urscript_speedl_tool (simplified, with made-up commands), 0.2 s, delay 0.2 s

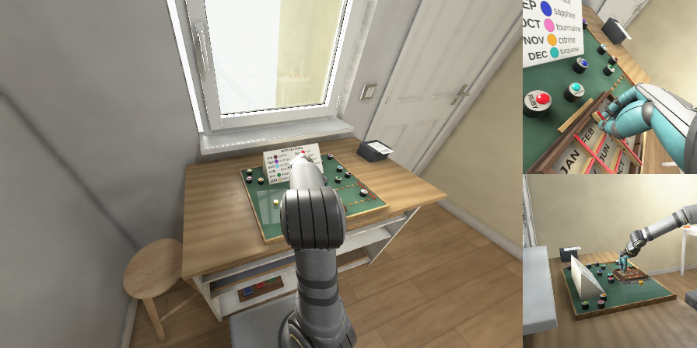R 230 512 518, 4 100 5, 92 -6 39, 0, tips 12 33 104, 17 45 105, 3 44 105. Base. Camera 569, 0 63 78, 100 0 0

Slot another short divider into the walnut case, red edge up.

speedl(in_tool([-0.002, 0.000, 0.013, 0.02, -0.10, -0.01]), a=5)
rq_move(255)
set_thumb([0.000, 0.000, 0.000])
set_index([0.000, 0.000, 0.000])
set_middle([0.000, 0.000, 0.000])
set_base([0.000, 0.000, 0.00])
